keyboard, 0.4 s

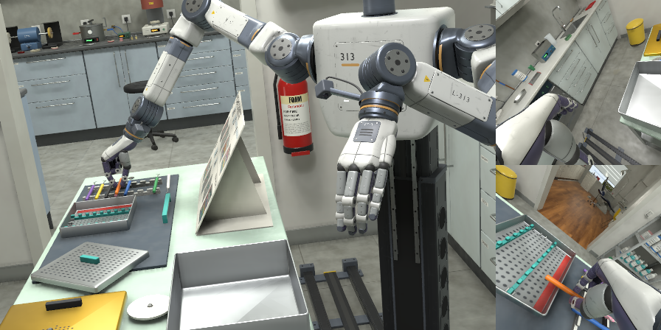R -431 561 1766, -3 100 0, -100 -2 -6, 0, tips 15 37 124, 16 57 125, 7 44 65, -10 41 58, -22 41 53. L 130 383 940, 0 100 0, 51 0 86, 96, tips 15 12 123, 21 -106 124, 4 -106 125, -13 -107 122, -28 -104 102. Base. Camera 631, -3 30 95, 99 11 0

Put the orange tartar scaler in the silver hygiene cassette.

R> a26 s83 j1
